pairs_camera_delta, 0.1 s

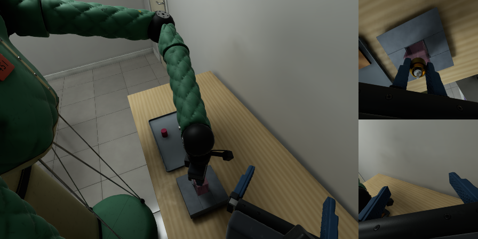R 179 116 329, 56 -49 67, 83 29 -48, 110. L 74 201 675, 11 70 70, -29 70 -65, 28. Camera 739, -11 -70 -70

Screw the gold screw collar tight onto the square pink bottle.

R: rotation rx=+0.0 ry=+0.0 rz=-0.1 | L: position x=-1 y=+0 z=-1 rotation rx=+0.0 ry=+0.2 rz=+0.3 grip=+18
